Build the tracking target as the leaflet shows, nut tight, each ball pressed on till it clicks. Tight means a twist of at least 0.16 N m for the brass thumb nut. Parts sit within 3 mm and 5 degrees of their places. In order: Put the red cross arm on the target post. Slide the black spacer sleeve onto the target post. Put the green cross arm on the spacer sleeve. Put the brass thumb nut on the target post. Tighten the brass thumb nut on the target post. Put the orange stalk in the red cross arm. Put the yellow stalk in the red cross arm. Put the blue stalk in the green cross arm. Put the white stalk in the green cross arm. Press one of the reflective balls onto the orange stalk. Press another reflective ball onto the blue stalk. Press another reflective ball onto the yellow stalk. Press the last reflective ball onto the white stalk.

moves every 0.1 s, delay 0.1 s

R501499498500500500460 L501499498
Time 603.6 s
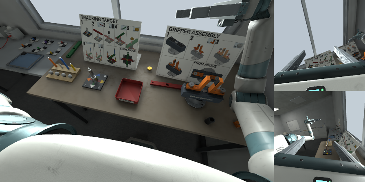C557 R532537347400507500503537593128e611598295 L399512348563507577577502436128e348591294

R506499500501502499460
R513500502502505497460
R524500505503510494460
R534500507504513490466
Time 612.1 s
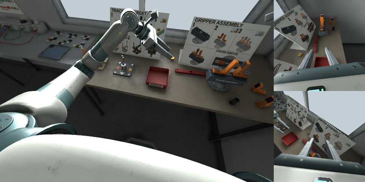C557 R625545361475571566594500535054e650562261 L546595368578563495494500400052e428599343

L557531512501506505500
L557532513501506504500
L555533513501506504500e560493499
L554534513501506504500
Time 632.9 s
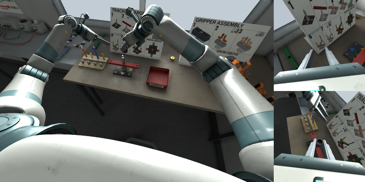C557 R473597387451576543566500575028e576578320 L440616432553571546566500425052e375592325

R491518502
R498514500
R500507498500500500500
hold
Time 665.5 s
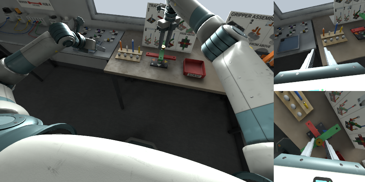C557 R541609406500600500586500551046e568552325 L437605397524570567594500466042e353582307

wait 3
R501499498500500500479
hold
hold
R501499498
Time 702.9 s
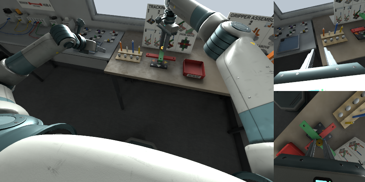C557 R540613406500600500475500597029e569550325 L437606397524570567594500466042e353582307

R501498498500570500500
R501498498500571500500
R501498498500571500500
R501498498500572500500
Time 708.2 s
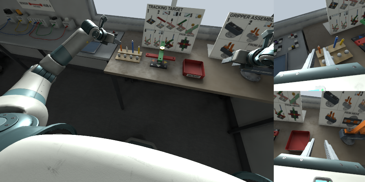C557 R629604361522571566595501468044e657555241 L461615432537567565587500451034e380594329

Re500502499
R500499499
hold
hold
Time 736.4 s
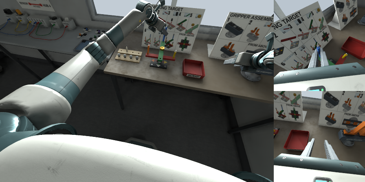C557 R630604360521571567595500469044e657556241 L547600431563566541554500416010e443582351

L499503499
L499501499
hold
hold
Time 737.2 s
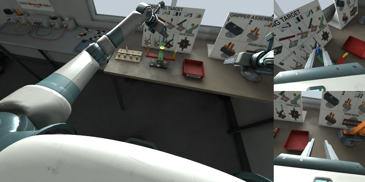C557 R630604360521571567595500469044e657556241 L548602431563566541554500416034e443582351

hold
hold
hold
L492491494
L485484489
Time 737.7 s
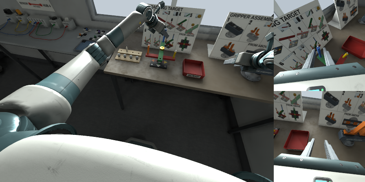C557 R630604360521571567595500469044e657556241 L548602431563566541554500416034e442582351

L478478486
L474478486500499500500
L471485489500497500500
L466495494500495500500
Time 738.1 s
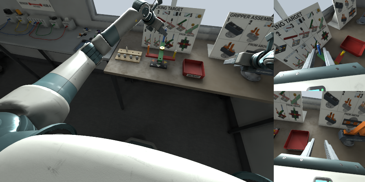C557 R630604360521571567595500469044e657556241 L541595427563566541555501416034e434582351

L456506499499492500500
L447513503499490500500
L440517504499489501500
L436519504499488501500
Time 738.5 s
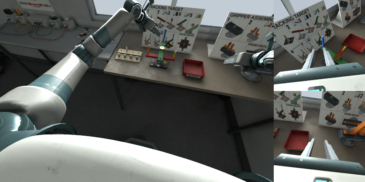C557 R630604361521571567595500469044e657556241 L526597427558567547562500422034e421586349

L435518501499488501500
L435519499499487501500
L435520496499487501500
L436523495499487501500
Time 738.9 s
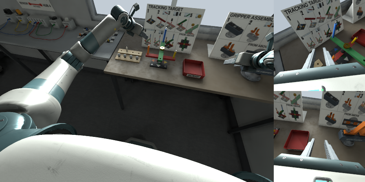C557 R630604361521571567595500469044e657556241 L505604428550568554573500432034e406590343

L438526494499488500500
L440528495499488500500
L445530497499488500500
L452531499499489501500
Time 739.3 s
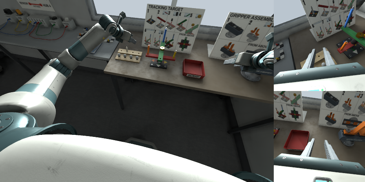C557 R630604361521571567595500469044e657556241 L484613427542568560582500443034e392595335

L465527502499491501500
L478522504499494501500
L489513503
hold
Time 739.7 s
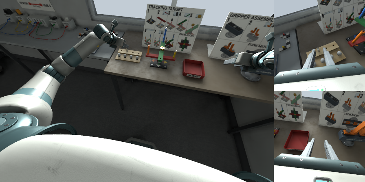C557 R630604361521571567595500469044e657556241 L473622428535569563587500451034e388598331

L498501500500499500500
hold
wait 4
L501499499
hold
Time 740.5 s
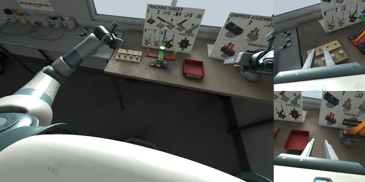C557 R630604361521571567595500469044e657556241 L472623429534570563588500452034e388598331

hold
hold
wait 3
L503506505
L506513511
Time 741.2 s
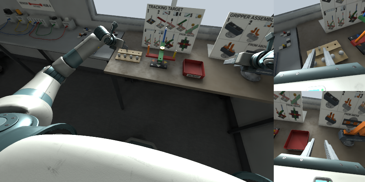C557 R630604361521571567595500469044e657556241 L473623429534570563588500452034e388599331

L508519516
L508520517
L508519515
L506515513
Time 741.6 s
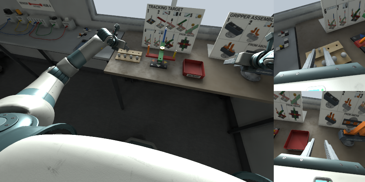C557 R630604361522571567595500469044e657556241 L476629434534570563588500452034e394601333

L504510508
hold
hold
hold
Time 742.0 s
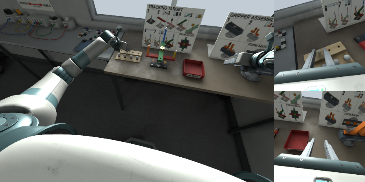C557 R630604361521571567595500469044e657556241 L477633437534570563588500452034e396602333

hold
L499499499500500500466
hold
hold
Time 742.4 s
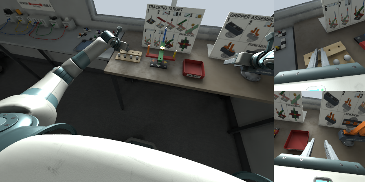C557 R630604361521571567595500469044e657556241 L477633437534570563588500452011e396602334

hold
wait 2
L499491499
L500482498
L503474495500501500500
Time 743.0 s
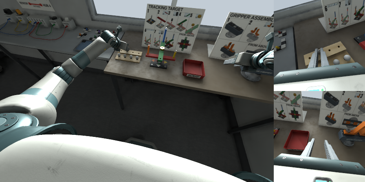C557 R630604361521571567595500469044e657556241 L477631437534570563588500452011e396601334

L507471489500503500500
L515468479500505500500
L524465469500506500500
L533465461500508500500
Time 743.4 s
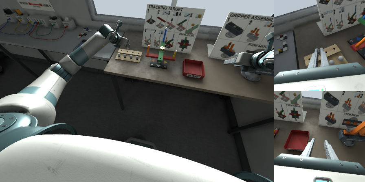C557 R630604361521571567595500469044e657556241 L481621431537569562586500448011e395598335

L539467456500509500500
L543470455500510500500
L546472456499511500500
L548474457499512500500
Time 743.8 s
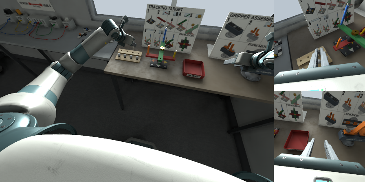C557 R630604361521571567595500469044e657556241 L495610417543569558580501440011e398596338

L550475457499513500500
L551477458500513499500
L553478458500514499500
L553480458500515500500
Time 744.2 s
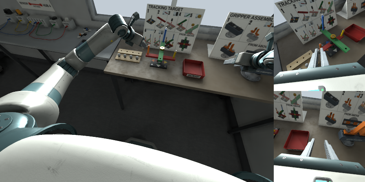C557 R630604361521571567595500469044e657556241 L510604404550569551571500430011e404595341

L553480458500516500500
L551483460500516500500
L547487463500515500500
L537494470500512500500
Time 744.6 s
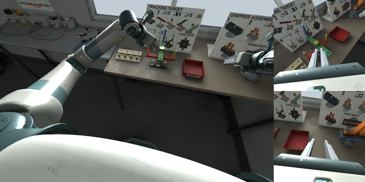C557 R630604361521571567595500469044e657556241 L530597389559570540556501417011e418592346

L526500478500509499500
L514509487499506499500
L506514494
L501512497
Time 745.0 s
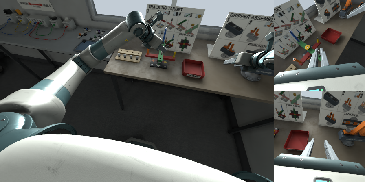C557 R630604361521571567595500469044e657556241 L537598383563570535549500413011e421593346

hold
L499501499
hold
hold
hold
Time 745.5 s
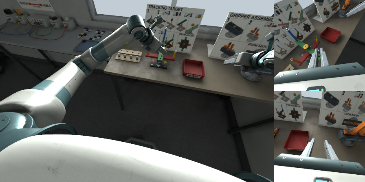C557 R630604361521571567595500469044e657556241 L537601383563570535548500413011e421595345

hold
hold
hold
L498499499
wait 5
L497503503
L496507506
L497511506
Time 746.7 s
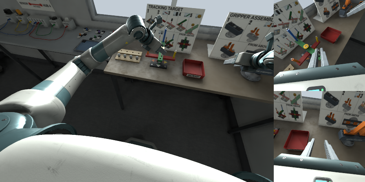C557 R630604361521571567595500469044e657556241 L537602384563570535548500413011e421595345

L498512503
L498512501
L498510500
L498509499
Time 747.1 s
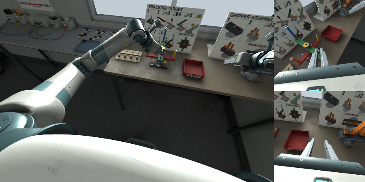C557 R630604361521571567595500469044e657556241 L536606385563570535548500412011e420597344

L499509499
L499508499
L499507499
hold
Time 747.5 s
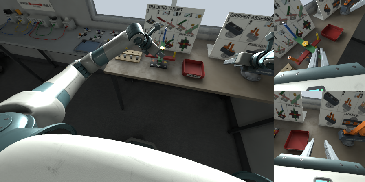C557 R630604361521571567595500469044e657556241 L536609385563570535548500413011e419599343

hold
hold
L499499499500500500527
hold
hold
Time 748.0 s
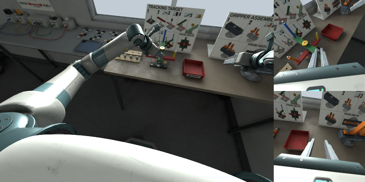C557 R630604361521571567595500469044e657556241 L536610385563570535548500413036e419599342

hold
hold
hold
L491491495
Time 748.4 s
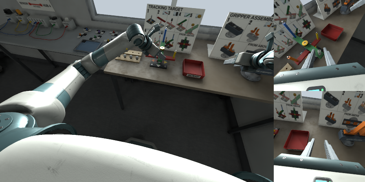C557 R630604361521571567595500469044e657556241 L536610385563570535548500413038e419599342

L483482491
L476475488
L473475488
L469483495500501500500
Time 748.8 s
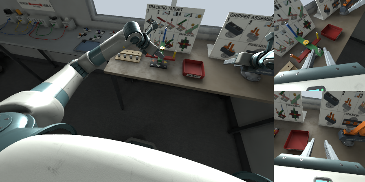C557 R630604361521571567595500469044e657556241 L531604382563569535549500413038e414597343

L466494504500502500500
L461508517500503500500
L457519528500503500500
L455527536500503500500
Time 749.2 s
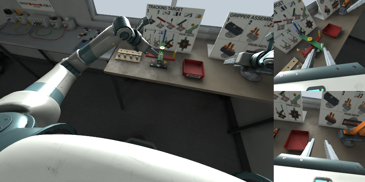C557 R630604361521571567595500469044e657556241 L520603385564570533547500412038e403596340

L455530539500504500500
L455531540500504500500
L455530540500504500500
L456529539501504500500
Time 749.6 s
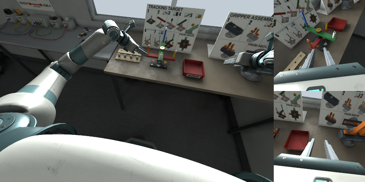C557 R630604361521571567595500469044e657556241 L507612397565570531543500410038e395596336

L460527536501504500500
L471525528501504500500
L482520519
L491512510
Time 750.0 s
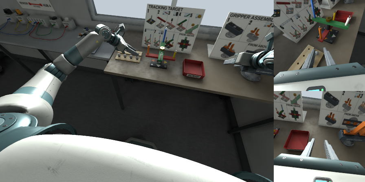C557 R630604361521571567595500469044e657556241 L493623410567570527538500407038e390597333

L496505504
L498501501500500500500
hold
hold
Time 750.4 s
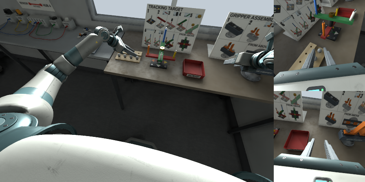C557 R630604361521571567595500469044e657556241 L492626412567570527537500407038e390597333

hold
hold
L504506501
L509514503
L512520504
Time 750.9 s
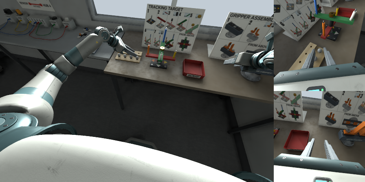C557 R630604361522571567595500469044e657556241 L493627413567570527537500407038e391598333

L513521505
L511519504
L509516503
L506509501
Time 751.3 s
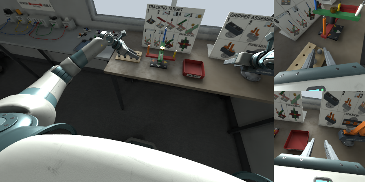C557 R630604361521571567595500469044e657556241 L497634414567570526537500407038e396601334

hold
hold
hold
hold
L499499499500500500462
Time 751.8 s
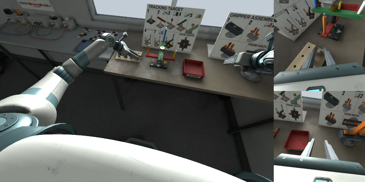C557 R630604361521571567595500469044e657556241 L498635414567570527537500407038e396602334

hold
hold
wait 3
L500491500
L500482500500499500500
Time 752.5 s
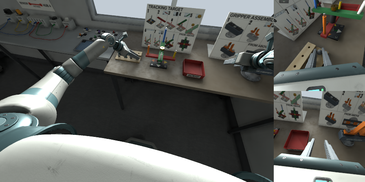C557 R630604361521571567595500469044e657556241 L498635414567570526537500407022e396601334

L502468501500497500500
L504459501500495500500
L508448502500493500500
L511443503500491500500
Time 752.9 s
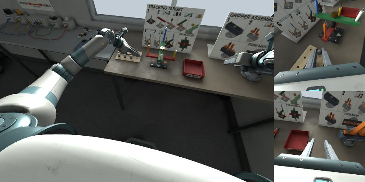C557 R630604361521571567595500469044e657556241 L499625415566570529540500409022e396596337

L514439504500490500500
L517439504500490500500
L523442501501490500500
L530448497501489500500
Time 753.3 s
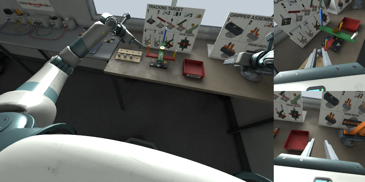C557 R630604361522571567595500469044e657556241 L503608416562570535549500413022e400590341

L535459494501489500500
L536470493500490500500
L530484494500492499500
L521495495500495499500
